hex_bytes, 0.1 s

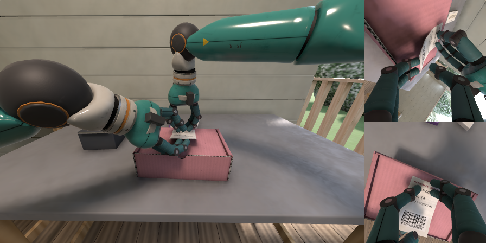R 2 168 367, -3 98 21, 92 -6 38, 17, tips 0 -16 144, 12 18 146, -12 17 145. L -1 147 276, 61 52 60, 4 -77 64, 18, tips 0 17 145, 12 -17 147, -12 -20 146. Base. Head 0 22. Camera 266, 0 37 93, 100 0 0

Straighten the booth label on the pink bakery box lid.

800800800800800800D638008008008008008008008008007FD7F47F8800800800DEF80080080080080080080080E801800800800800800
